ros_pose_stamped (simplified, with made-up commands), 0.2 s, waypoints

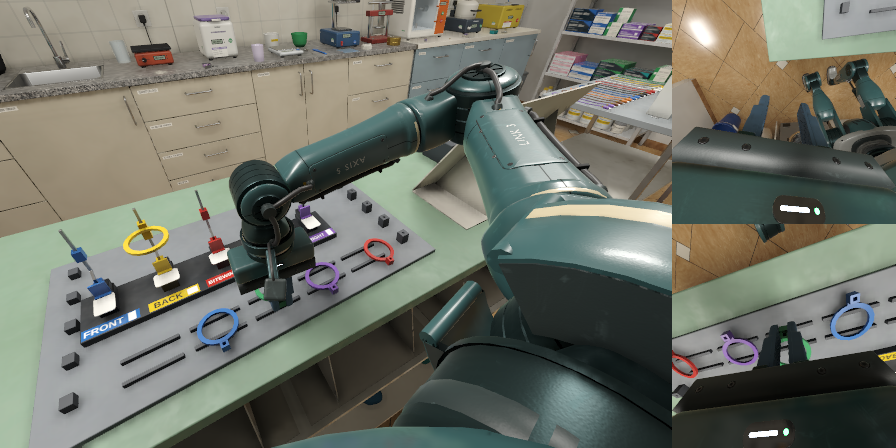R 363 -190 62, 0 0 -100, 27 96 0, 11. L 360 280 249, 0 0 -100, -50 -87 0, 40. Base. Head -43 40. Camera 91 -58 464, 56 -52 -64, -68 -73 0
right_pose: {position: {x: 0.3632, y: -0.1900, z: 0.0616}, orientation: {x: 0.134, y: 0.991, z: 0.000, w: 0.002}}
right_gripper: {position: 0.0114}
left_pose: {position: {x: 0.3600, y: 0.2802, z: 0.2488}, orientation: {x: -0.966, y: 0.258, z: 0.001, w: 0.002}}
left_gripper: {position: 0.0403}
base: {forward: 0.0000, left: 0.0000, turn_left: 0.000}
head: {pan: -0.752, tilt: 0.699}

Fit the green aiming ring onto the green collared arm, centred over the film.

right_pose: {position: {x: 0.3828, y: -0.1986, z: 0.0853}, orientation: {x: 0.280, y: 0.960, z: -0.001, w: 0.002}}
right_gripper: {position: 0.0001}
left_pose: {position: {x: 0.3602, y: 0.2802, z: 0.2487}, orientation: {x: -0.966, y: 0.258, z: 0.001, w: 0.002}}
base: {forward: 0.0000, left: -0.0001, turn_left: 0.000}
head: {pan: -0.749, tilt: 0.698}
